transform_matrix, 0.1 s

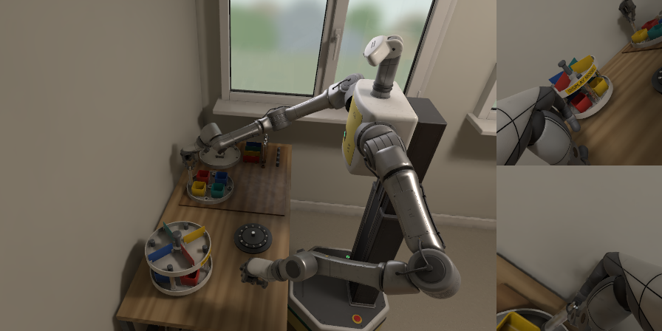R 826 -135 136, 6 1 -100, 100 0 6, 0, tips 16 37 133, 18 58 135, 7 49 68, -11 46 60. L 440 477 150, 20 -5 -98, -94 27 -21, 12, tips 16 -31 122, 18 -72 124, 7 -47 80, -11 -43 71. Base. Camera 394 1145 1129, 9 -80 -59, -99 -12 2
right matrix: -0.005 0.998 0.055 0.826 1.000 0.004 0.014 -0.135 0.014 0.055 -0.998 0.136; gripper: 0.000; thumb: 0.016 0.037 0.133; index: 0.018 0.058 0.135; middle: 0.007 0.049 0.068; ring: -0.011 0.046 0.060
left matrix: -0.272 -0.940 0.204 0.440 -0.962 0.267 -0.053 0.477 -0.005 -0.210 -0.978 0.150; gripper: 0.012; thumb: 0.016 -0.031 0.122; index: 0.018 -0.072 0.124; middle: 0.007 -0.047 0.080; ring: -0.011 -0.043 0.071
base: 0.000 0.000 0.000

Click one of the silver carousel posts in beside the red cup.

right matrix: -0.004 0.999 0.049 0.826 1.000 0.003 0.012 -0.135 0.012 0.049 -0.999 0.135; thumb: 0.017 0.037 0.133
left matrix: -0.273 -0.940 0.203 0.441 -0.962 0.268 -0.053 0.477 -0.005 -0.210 -0.978 0.150; thumb: 0.016 -0.030 0.122; middle: 0.006 -0.048 0.080
base: 0.000 0.000 -0.001
